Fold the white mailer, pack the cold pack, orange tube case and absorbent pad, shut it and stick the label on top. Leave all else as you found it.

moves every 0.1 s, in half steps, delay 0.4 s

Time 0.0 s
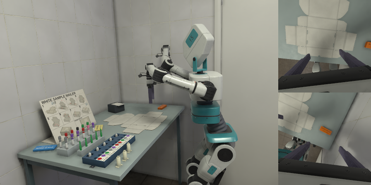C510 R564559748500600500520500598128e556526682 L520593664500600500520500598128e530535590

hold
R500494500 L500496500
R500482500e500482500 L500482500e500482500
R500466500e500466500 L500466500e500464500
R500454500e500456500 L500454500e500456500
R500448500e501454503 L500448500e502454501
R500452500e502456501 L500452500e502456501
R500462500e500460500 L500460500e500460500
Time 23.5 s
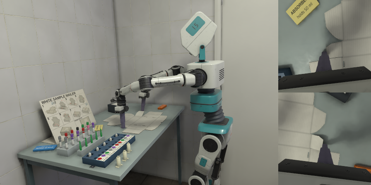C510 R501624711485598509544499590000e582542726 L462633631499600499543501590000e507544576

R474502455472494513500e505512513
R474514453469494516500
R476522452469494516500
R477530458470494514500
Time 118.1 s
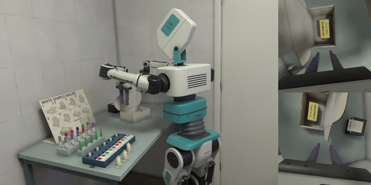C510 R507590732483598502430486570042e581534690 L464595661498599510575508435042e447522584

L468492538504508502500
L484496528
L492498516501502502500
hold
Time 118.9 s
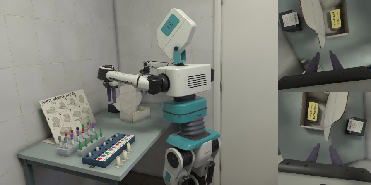C510 R507590732483598502430486570042e581534690 L441590667498599517570514430042e445525580

R481500482 L519500521
R463500466 L536500540
R455500456 L545500544e522492544
R460500455 L545500538e521492540
R474500464 L537500524e514496524
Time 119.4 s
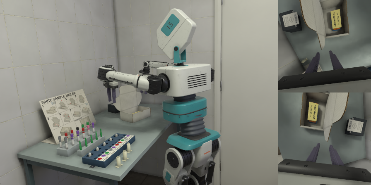C510 R506590731483598502430486570042e581534690 L442590667498598517570514430042e445525580

R488500479500500500460e499492498 L521500511500500500460
R497500492500500500460 L509500505500502500460
R499498498500500500460 L504500502502500499460
R500500500500500500466 L500500500502500499472
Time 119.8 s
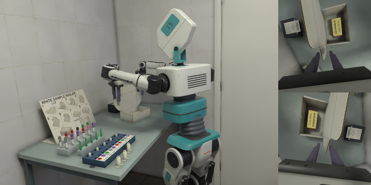C510 R497590722483598502430486570042e575534687 L451590676498599517570514430042e449524589

L499500498
hold
R502500499500504500500 L502500499500496500500
R507502492497522502500 L506500495503476498500
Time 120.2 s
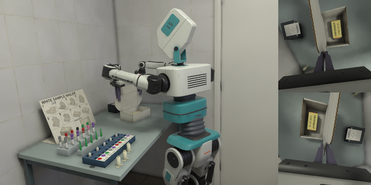C510 R496590720483599503430486570004e575533687 L453590677498599517570514430003e450523591

R510502487497544505500 L511502489505456496500
R510500487495556507500 L514500489505444493500
R507502487492562506500 L514500492505440493500e501486494
R506502488492564506500 L513502495505438493500e502484493
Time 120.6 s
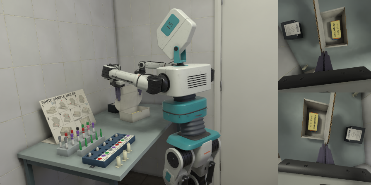C510 R496590720483598503433486573002e575533687 L453590677498598517572514432002e450523590

R503502488492564506500 L515502496505436493500e504488499
R502500486492564506500 L514500499505436493500e507490505
R500500487495562507500 L513502500507436492500e506490508
R497502487495562507500 L512502503507436492500e509488511
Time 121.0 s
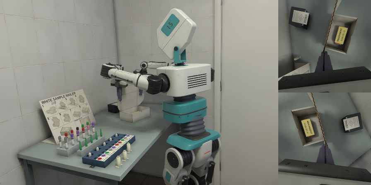C510 R498590717480598507470487595002e583533691 L456590675493598520594513469002e449522587

R496500488493564508500 L512500503505436493500e511490514
R495500487492564506500 L514500504505438493500e512492516
R493500488493564508500 L512502506505438491500e515490519
R491500489495562507500 L512502509507436492500
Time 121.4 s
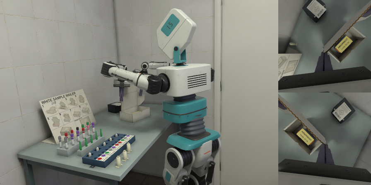C510 R499591714480597512518491598002e586532692 L459591675488597521598508518002e450519588

R491500489496558508500e492490493 L512502506506440495500
R503508488508536517500 L515508496515464506500
R515516483523512526500 L519516482525488519500
R524520479529502528500 L523522474528498526500
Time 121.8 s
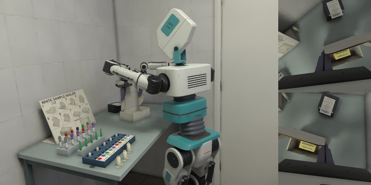C510 R498591711483597516562498578002e584531692 L462591676484597518579502561002e453517591

R524524479529502528500 L521524476528500526500
R522526480529502528500 L520528477529500528500
R521530481529500528500 L518530478528498526500
R518532484529500528500 L518532481528498526500e518514539
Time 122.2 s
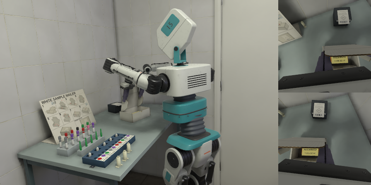C510 R499593708472591530577503563002e590531694 L465593674470591528564497577002e454514591

R517532486529502528500 L515534483528498526500e525530554
R514534489529502528500 L513536485529500528500e517562558
R511534491529502528500 L510538487529500528500e509596554
R509534493529502528500 L510540490529498528500e506618546
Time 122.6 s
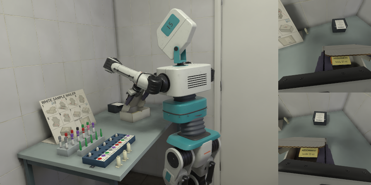C510 R504599703453573549576506565002e603535698 L470599670451573548565494576002e454513591

R506534495529500528500 L508538491528498526500e513624536
R503522495519500518500 L505526493519500518500e510580520
L502512496507500505500e502528503
R497498500500500500500
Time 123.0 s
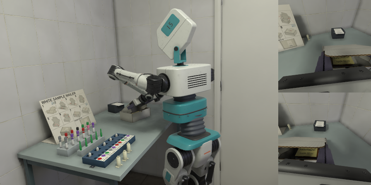C510 R507607700439547563575508566002e606548698 L473606667437547562567492574002e458526604

hold
hold
R498500501500502500513 L500502500499500498513
hold
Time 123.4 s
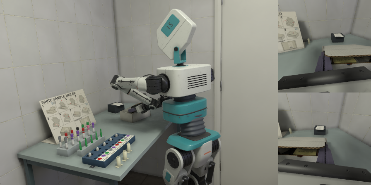C510 R508610699434533568574509567002e605558697 L474610666433532566568491573002e461543609

R498500501500500500500
hold
R502500499
R514492486498500497500 L511492489498500497500
R528482471492500493500e511482504 L526482472492500493500
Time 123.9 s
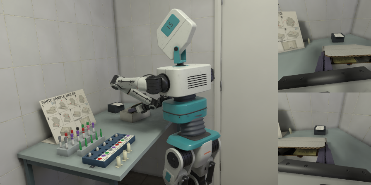C510 R508610699434533568574509567012e605558697 L474610666432532566567491573003e461543609

R534476466485500487500e512466506 L533476464486500488500
R532478470480502480500 L530478467481500482500
R530484487480500478500 L512484470477500477500
R528488503477500477500 L492488471477500477500
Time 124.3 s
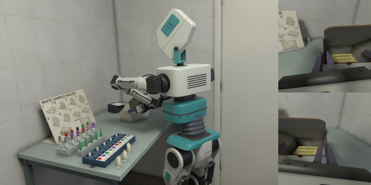C510 R509610698434534567574509567015e606558697 L475610665433534566567490573015e460543608

R533490525475500474500 L472490468476500476500e454454422
R538490539473498473540 L457490465472500474485
R529484533485484468540 L442482482477504467500
R514478522502464463540 L431470509486508463500
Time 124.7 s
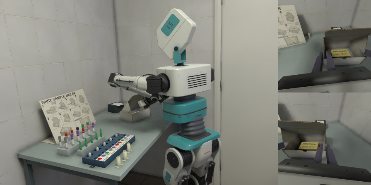C510 R516605692440551562575508566015e610550699 L481605657439551560566492574015e456537603

R501476514512452463540e511442491 L426474538492512461500
R494480512513450462540 L431486564495514461500
R487482510513450462540 L446500583495514461500
R478484507512448463540 L462512594493514462500
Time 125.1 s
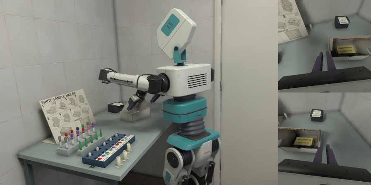C510 R523602699451571550573502569015e621538699 L472602651453573549566492575015e444528579

R470486503510446464540 L481524599494514464500
R464488500508446465540 L497534599494514464500e515530584
R458492492506446465527 L517544596496514465500
R450494485504446466500 L534550592496516465500
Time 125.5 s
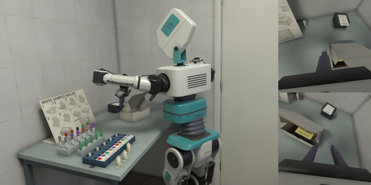C510 R522597702456581539540478589055e621526698 L457598664482586548567475570000e440528563

R442498474500444467500 L546556581495516468500
R436502464494444467500 L550554570496512472500
R435504452489448470500 L546544553497510480500
R437508445486454476500 L538532536499508486500
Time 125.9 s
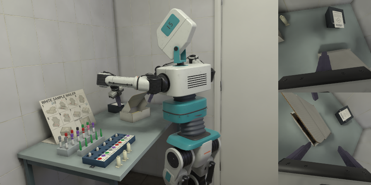C510 R514594701465589528493468594120e610520696 L455604686512588545564459564000e444535581

R449508451488464481500e415516463 L524518521500504490500
R462504464491476489500 L513512510
R477502480495486494500 L507504505
R489502489498492497500 L503502500500500500500
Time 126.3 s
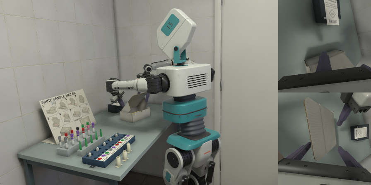C510 R500594693480597512449479583120e588522691 L464615701535585540560447560000e454548601

R495502497
R497500500
hold
R500500500
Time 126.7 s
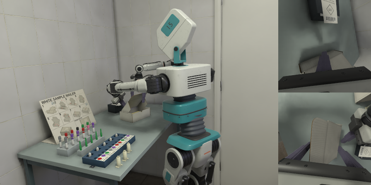C510 R491596684490599501431492572120e573526684 L467617705540583540559444558000e458551606

R502502499498500501500
R516520482496498498500 L503506495
R536542462495498494500 L509512488
R537546463494500492500 L510512487500498500500
R526536475492500493500 L510508490
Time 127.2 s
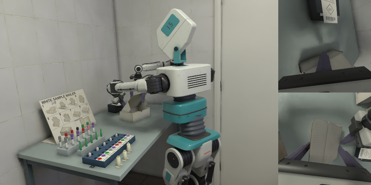C510 R491596684490600501430493571120e572526683 L467617705540583540559444558000e458552606

R519536482492500493500e501512504 L507504492e491494492
R514536486492500493500 L503502498
R502526496498500497500
R491516507504500502500
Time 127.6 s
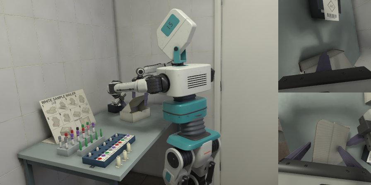C510 R496603678493600497429497570120e575529686 L469619703539583540558444559000e456552603

R482506516510500510500
R480502520515500516500
R477496526516500518500
R472492529515502516500
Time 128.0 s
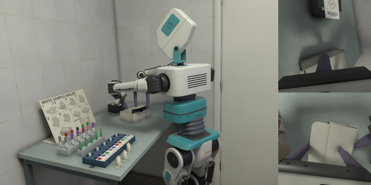C510 R499609675496600494429502570120e575531687 L470620702539583540558444559000e455552602

R464490538513502513500
R457492546511502511506
R456498547
R461504541e472508484
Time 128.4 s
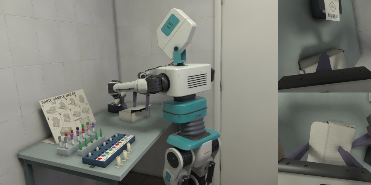C510 R497610677490599501429492570123e577530688 L468620702538583541558444559000e455551602

R463498537
R466496534
R476498524
R489500511
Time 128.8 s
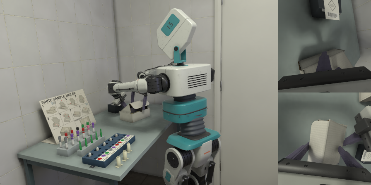C510 R490609684483598508430482569121e575531686 L469620702539583541558444559000e455551602

R516496482
R547488453
R560470440502500503500
R558454442504500505500e553448519
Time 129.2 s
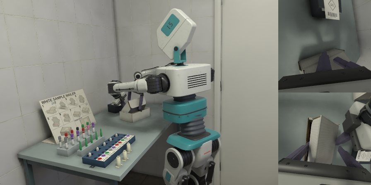C510 R483609691483598508430482569121e570533683 L469620702539583540558444559000e455551602

R543442458e539448508
R526436477498500497500e520462500
R509450493e508478497
R502476499e500492497
